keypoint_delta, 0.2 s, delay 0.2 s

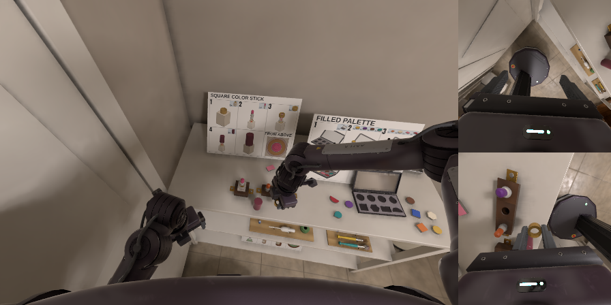R 192 722 305, 0 100 1, 19 1 -98, 28. L -134 618 154, 0 100 0, 84 0 54, 110. Base. Camera 1632, 0 80 61, 100 0 0

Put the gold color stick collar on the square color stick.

R469442522503501472494501525 L500500500501500500501500500 B500500500
